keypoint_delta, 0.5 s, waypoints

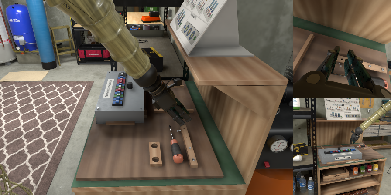R 143 476 671, 64 77 1, 2 0 -100, 25. Camera 558, 0 50 86, 100 -1 0

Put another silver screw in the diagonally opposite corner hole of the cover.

R461556486548444508552443508
